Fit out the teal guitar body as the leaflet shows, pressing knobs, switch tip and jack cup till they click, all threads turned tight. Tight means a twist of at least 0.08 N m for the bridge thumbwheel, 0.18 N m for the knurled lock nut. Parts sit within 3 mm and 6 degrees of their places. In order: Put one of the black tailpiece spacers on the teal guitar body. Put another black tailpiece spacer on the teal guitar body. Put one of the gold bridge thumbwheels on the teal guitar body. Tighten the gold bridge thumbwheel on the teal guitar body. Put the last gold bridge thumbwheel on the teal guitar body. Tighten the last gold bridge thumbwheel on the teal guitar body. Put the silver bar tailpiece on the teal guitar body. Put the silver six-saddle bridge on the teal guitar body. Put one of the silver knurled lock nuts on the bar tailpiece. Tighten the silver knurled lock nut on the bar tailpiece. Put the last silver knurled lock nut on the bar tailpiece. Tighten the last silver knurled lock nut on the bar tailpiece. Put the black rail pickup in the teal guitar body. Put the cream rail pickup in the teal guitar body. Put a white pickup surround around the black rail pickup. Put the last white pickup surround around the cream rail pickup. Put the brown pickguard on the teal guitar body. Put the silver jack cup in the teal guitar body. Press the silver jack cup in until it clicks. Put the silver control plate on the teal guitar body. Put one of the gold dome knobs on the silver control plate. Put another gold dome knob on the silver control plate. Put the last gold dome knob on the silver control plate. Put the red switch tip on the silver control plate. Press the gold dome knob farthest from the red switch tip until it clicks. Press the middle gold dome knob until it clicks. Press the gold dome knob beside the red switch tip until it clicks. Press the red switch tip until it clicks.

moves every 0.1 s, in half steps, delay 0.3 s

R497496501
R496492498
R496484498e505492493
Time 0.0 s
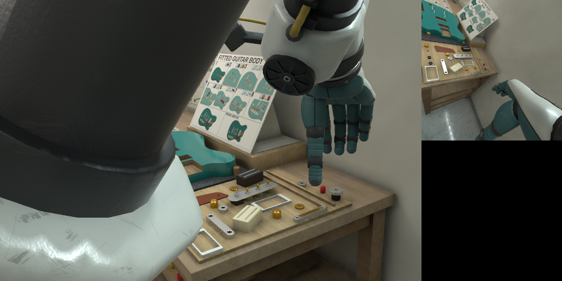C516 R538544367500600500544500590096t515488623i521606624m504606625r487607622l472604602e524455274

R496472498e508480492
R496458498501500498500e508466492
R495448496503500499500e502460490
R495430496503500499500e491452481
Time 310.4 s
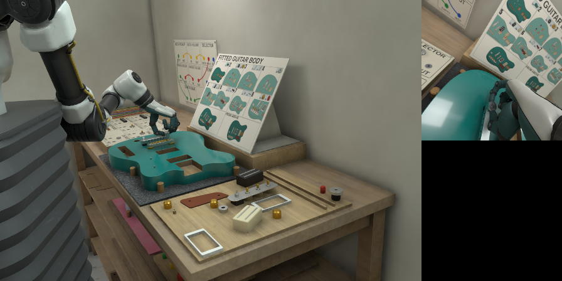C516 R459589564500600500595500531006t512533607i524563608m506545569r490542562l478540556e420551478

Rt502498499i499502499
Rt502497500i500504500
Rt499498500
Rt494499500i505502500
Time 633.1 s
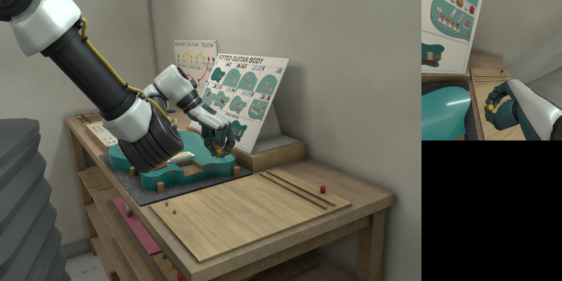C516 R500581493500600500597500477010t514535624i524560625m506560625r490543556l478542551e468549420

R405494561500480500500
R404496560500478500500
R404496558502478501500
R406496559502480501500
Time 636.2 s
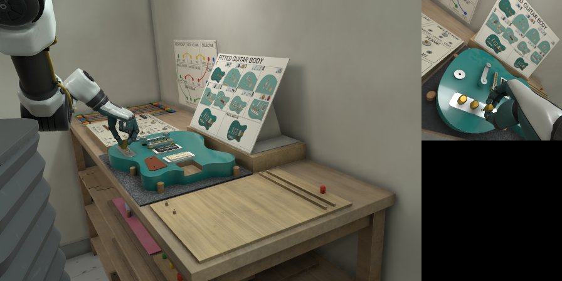C516 R428583539500600500595500531011t515534624i524561625m506559625r490543556l478542551e411536451

hold
R499496497
hold
hold
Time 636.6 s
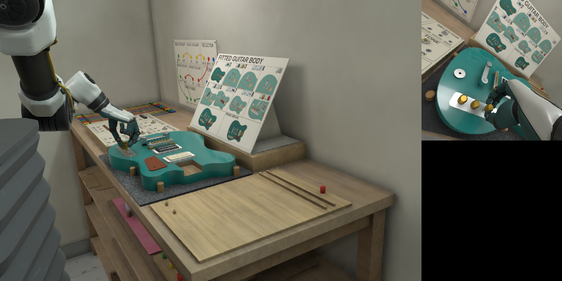C516 R429585539500600500595500531011t515534624i524561625m506559625r490543556l478542551e411536451

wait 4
R498498499501500498500
R498502499
R496504498
R496506498
R499496497t500511497
Rt500512496i499493498m500494498
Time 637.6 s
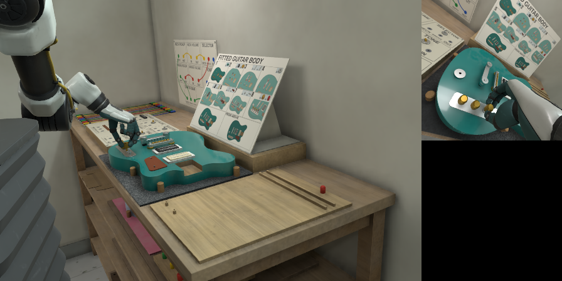C516 R429585540501600500595500531011t515534624i524560625m506559625r490543556l478542551e411536451

hold
hold
R497496497t501512496
hold
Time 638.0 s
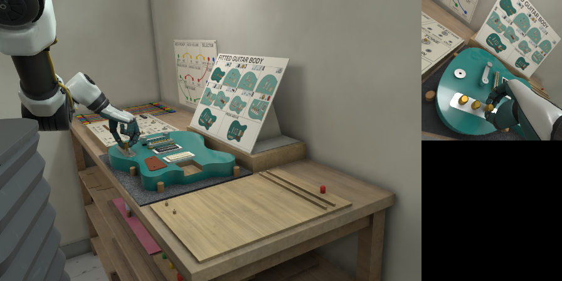C516 R429585540500600500595500531010t514534624i524560625m507560625r490543556l478542551e412536451

hold
R497498497503500499500
R497498497507500499500t502513496
R496500494510500498500
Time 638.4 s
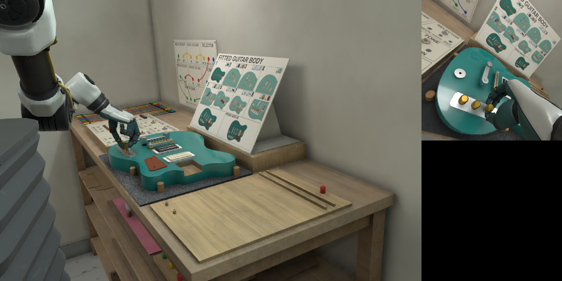C516 R429585540500600500595500531010t514534624i524560625m507560625r490543556l478542551e411536451

R496498494510500498500t502514495i498492497m499493497
R497500497507498499500
R497500497
Rt501511497i499494498m500495498
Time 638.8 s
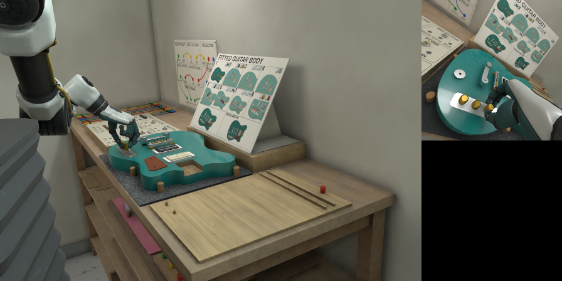C516 R429586539502600505595497531010t515535624i524560625m507559625r490543556l478542551e411538449

Rt500509497
R498500499
hold
R499500497
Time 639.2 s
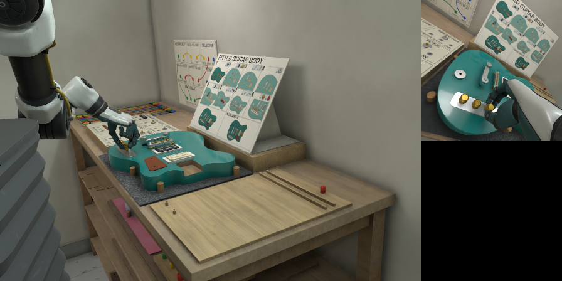C516 R429586539502600507595496531010t515535624i524560625m506559625r490543556l478542551e411540447

hold
hold
hold
hold
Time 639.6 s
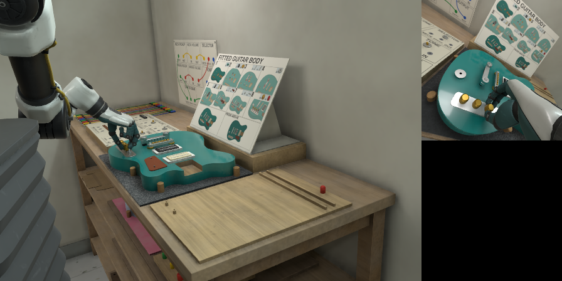C516 R429587539502600507595496531010t515534624i524560625m506559625r490543556l478542551e411540447

R499500497
R499502497
R497502497
R496500498
hold
